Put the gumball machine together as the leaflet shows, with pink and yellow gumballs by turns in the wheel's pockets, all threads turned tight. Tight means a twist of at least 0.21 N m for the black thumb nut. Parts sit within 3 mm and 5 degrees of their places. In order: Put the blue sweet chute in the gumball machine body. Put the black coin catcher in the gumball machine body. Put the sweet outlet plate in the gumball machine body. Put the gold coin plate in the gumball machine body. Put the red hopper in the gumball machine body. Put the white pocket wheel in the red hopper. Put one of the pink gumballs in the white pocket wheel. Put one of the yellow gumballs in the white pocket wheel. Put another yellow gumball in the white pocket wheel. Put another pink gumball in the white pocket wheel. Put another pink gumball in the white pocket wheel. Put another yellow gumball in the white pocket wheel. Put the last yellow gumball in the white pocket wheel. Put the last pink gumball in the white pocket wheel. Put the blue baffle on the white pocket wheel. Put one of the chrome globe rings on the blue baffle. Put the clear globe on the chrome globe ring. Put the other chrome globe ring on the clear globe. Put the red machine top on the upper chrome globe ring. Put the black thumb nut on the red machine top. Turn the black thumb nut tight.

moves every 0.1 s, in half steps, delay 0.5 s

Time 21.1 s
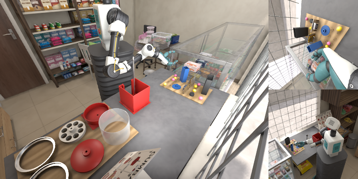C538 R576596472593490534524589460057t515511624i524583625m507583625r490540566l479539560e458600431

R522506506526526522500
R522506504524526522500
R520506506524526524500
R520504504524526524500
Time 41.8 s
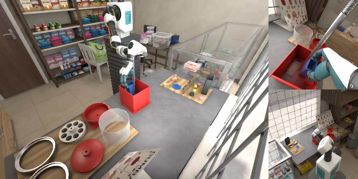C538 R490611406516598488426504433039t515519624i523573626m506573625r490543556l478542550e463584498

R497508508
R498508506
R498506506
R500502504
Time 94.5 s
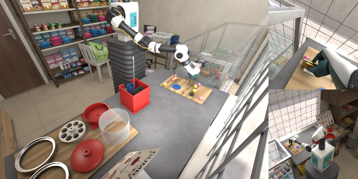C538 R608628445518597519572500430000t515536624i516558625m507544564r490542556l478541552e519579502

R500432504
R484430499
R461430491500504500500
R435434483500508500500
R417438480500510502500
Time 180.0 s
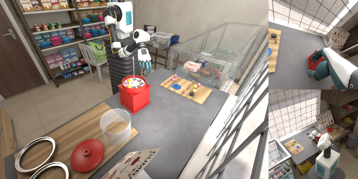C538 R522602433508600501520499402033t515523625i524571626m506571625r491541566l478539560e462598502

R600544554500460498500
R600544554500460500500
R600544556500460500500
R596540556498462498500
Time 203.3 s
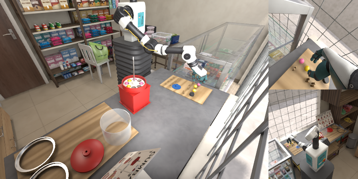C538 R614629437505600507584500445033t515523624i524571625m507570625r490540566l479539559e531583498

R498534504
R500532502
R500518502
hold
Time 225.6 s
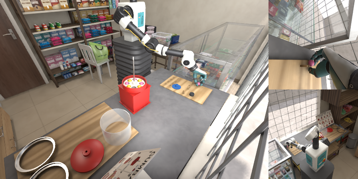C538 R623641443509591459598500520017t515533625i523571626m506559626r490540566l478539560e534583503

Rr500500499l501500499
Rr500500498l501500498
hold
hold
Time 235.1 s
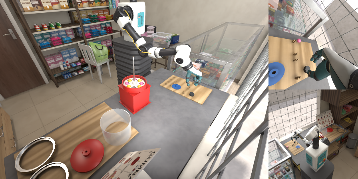C538 R595624420504599485600497507033t515523624i523570626m507571625r490540566l478539559e520585483

B501500518
B502500537
B503500552
B503500557
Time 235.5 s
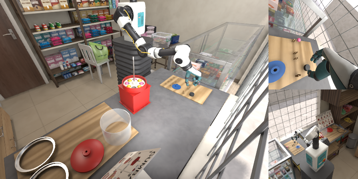C538 R595623419503599486600498507033t515523624i523570626m507571625r490540567l478539560e519585482

B503501556
B502501545
R498496504500500500500 B501500528
R496494504
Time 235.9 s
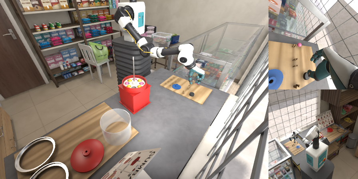C538 R605623426505599486599497514033t515523624i523570626m507571625r490540567l478539560e523585483

hold
hold
hold
hold
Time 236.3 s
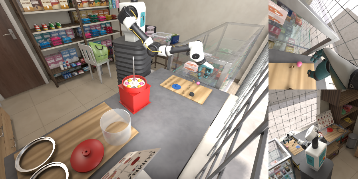C538 R626624443506599487596498529033t515523624i523570626m507571625r490540567l478539560e537585488

hold
hold
hold
R498502506508502503500
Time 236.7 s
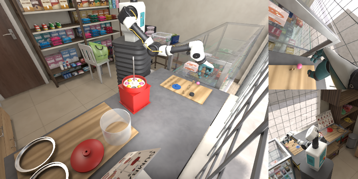C538 R625623443506599487596498529033t515523624i523570626m507571625r490540567l478539560e537585488

R495510512516506505500
R495516516521508508500
R493520517523510510500
R493516515523510508500
R493510511518508505500
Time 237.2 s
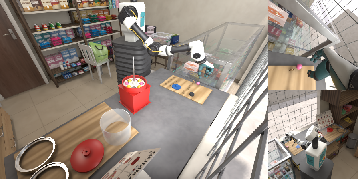C538 R625623443506599487596498529033t515523624i523570626m507571625r490540567l478539560e538585488

R495504508510504503500
hold
hold
hold
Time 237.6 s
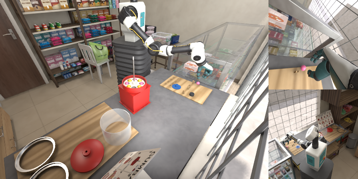C538 R624627446501600500597499524033t515523624i523570626m507571625r490540567l478539560e538583486

hold
R498516502
R498536502500500502500
R498546500
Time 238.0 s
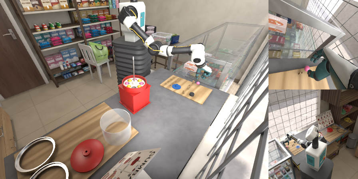C538 R623629448499600509598500520033t515523624i523570626m507571625r490540567l478539560e538582485

R500538500
R500534502
R498530504
R498518504
hold
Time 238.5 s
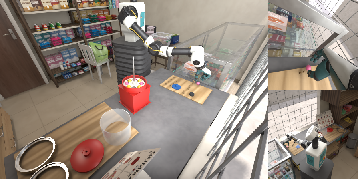C538 R623634448498600509598501520033t515523624i523570626m507571625r490540567l478539560e539582485

hold
Rt500504500i500494500m500495500
hold
Rt500504500i500493500m500495500
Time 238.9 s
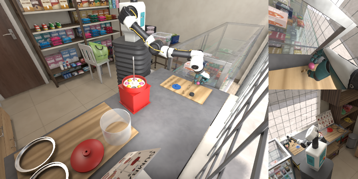C538 R623641447497600509598501521033t515523624i523570626m507571625r490540567l478539560e540580484

Rt500504500i500493500m500495500
Rt499504500i500494500m500495500
Rt500499500i500498499m500497500
Rt500501500i500498499m500499499r500500499l501500499
Rr500500498l501500498
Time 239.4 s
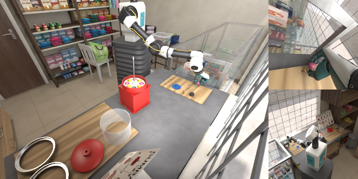C538 R623641447498600509598501520026t515525624i523566626m507567625r490540567l478539560e540580484

Rt501503499
hold
Rr500501499
hold
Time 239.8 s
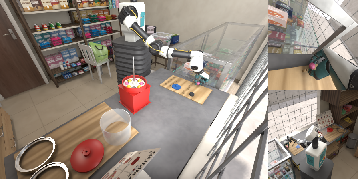C538 R623641447498600509598500520021t515526625i524561626m507564626r490540567l478539560e540580484

Rt501501500
R500492502l500500499
R500490502
R500490504t501502500
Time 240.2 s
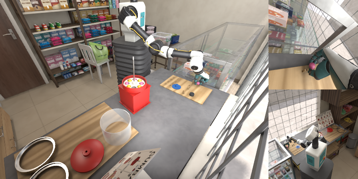C538 R623641447498600509598501521021t515527624i524562626m507564625r490540565l479539558e540580484

R498492504
hold
hold
hold
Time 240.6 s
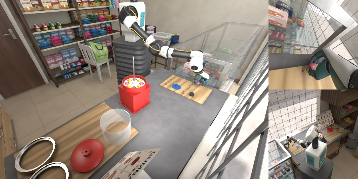C538 R623641447498600509598501521021t515527624i524562626m507564625r490541564l479539558e540580484

hold
hold
R500494504
hold
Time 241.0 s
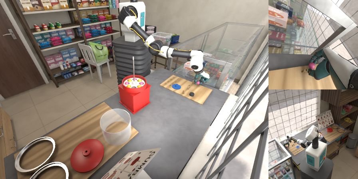C538 R623640447498600509598501520021t516527624i524562626m507563625r490541564l479539557e540581484

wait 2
R498474504
R498450502
R494434498500498498500
R485436491502496500500
R462440475502492500500
R439444455502492500500
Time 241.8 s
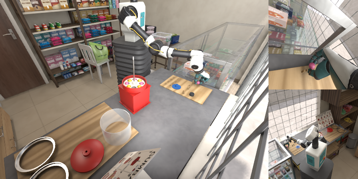C538 R623640447498600509598501520021t516527624i524562626m507563625r490541564l479539557e539581485

R420452444502492502500
R414454441502492502500
R414454445502492504500
R414450445500492504500
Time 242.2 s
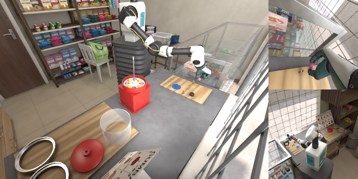C538 R622629446498600509598500522021t516527624i524562626m507563625r490541564l479539557e537582482

R416448445500492504500
R418450447500492502500
R427456454500494502500
R443466465500494502500
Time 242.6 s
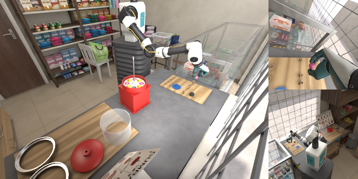C538 R606619435497599510596500528021t516527624i524562626m507563625r490541564l479539557e526584472

R465478481
hold
hold
hold
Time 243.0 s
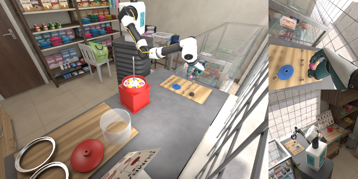C538 R592611425495599509595502532021t516527624i524562626m507563625r490541564l479539557e518583464

hold
B500500499
B499500489
B498500472
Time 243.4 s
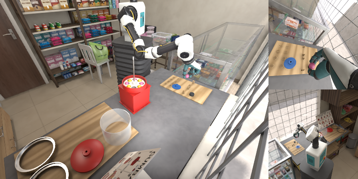C538 R584607420494599509594503535021t516527624i524562626m507563625r490541564l479539557e513581459

B497500455
B497500445
B497501442
B497501450
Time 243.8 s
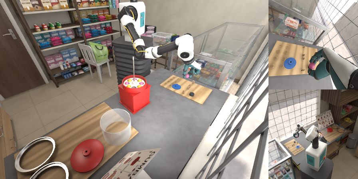C538 R584607420494599509594503534021t516527624i524562626m507563625r490541564l479539557e513581460

B498500465
B499500483
hold
hold
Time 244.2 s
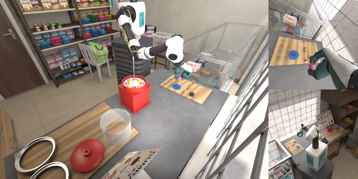C538 R567607412494599509597503523021t516527624i524562626m507563625r490541564l479539557e500581459

hold
hold
hold
hold
